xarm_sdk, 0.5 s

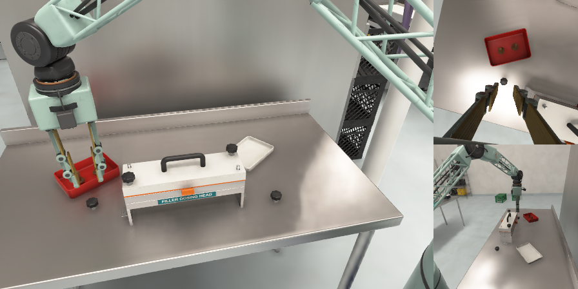R 847 -453 973, -2 1 -100, -99 -16 2, 45. Base. Camera 674 234 1505, -19 -80 -57, -97 23 1
arm.set_servo_cartesian([846.7, -453.3, 973.4, 179.0, 0.6, -81.0])
arm.set_gripper_position(217)
base.move(0.0, 0.0, 0.0)

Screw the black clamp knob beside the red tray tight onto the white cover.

arm.set_servo_cartesian([854.7, -458.0, 923.4, 180.0, 0.1, -66.4])
base.move(-0.1, 0.0, 0.0)
